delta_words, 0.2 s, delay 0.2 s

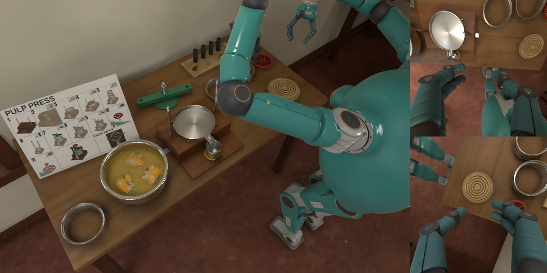R 432 862 1114, -12 93 -35, -85 9 52, 45, tips 0 -32 146, 12 31 147, -12 31 147. L 148 725 791, -1 100 1, 79 0 61, 47, tips 0 32 146, 12 -31 147, -12 -31 147. Base. Camera 1104, 2 83 56, 100 -2 0

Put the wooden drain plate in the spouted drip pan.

R right 2 down 23 open 1t500500500i500500500m500500500 L right 16 down 21 away 10 tipaway 1 cw 3 close 1t500500500i500500500m500500500 B500500500
